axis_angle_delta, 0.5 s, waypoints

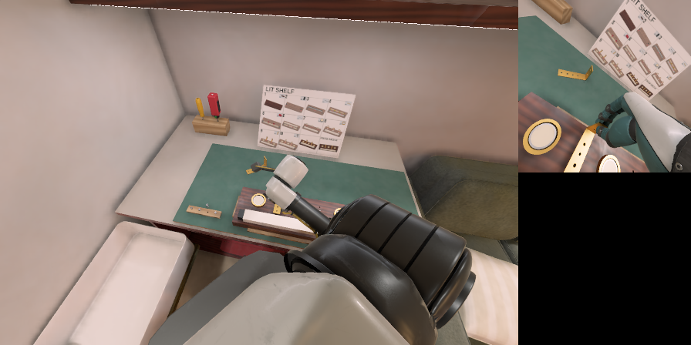R 314 -369 111, -5 6 -100, 65 -76 -8, 0, tips 17 40 124, 25 52 125, 8 52 125, -10 43 56, -22 42 51. Base. Head -38 52. Camera 52 -51 711, 48 -38 -79, -61 -79 0

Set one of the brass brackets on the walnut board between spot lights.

position: 0.1 -0.1 -0.7; rotation: -0.69 -0.54 0.49 3.6; thumb: 0.1 2.2 -1.0; index: -0.4 -1.0 -0.4; middle: -0.3 -1.1 -0.6; ring: 0.0 0.0 0.0; little: 0.0 0.0 0.0
base: 0.0 0.0 0.0
head: 0.1 0.0
